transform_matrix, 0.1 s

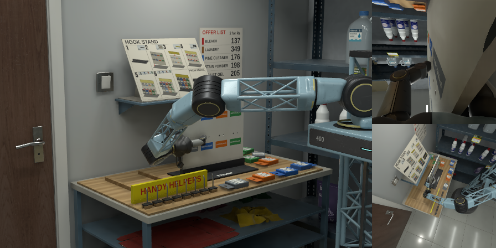R 205 -757 180, -96 -25 9, 25 -97 -1, 1, tips 0 -16 174, 30 8 178, 0 8 177, -30 8 177. Base. Camera 1481 1243 658, -51 -84 -17, -86 52 0
matrix: -0.088 0.251 -0.964 0.205 -0.010 -0.968 -0.251 -0.757 -0.996 -0.012 0.088 0.180; gripper: 0.001; thumb: 0.000 -0.016 0.174; index: 0.030 0.008 0.178; middle: 0.000 0.008 0.177; ring: -0.030 0.008 0.177
base: 0.000 0.000 0.000

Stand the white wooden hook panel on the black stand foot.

matrix: -0.094 0.253 -0.963 0.206 -0.011 -0.967 -0.253 -0.756 -0.995 -0.013 0.094 0.179; gripper: 0.000; thumb: 0.000 0.016 0.156; index: 0.030 -0.010 0.169; middle: 0.000 -0.012 0.167; ring: -0.030 -0.016 0.163
base: 0.000 0.000 0.001
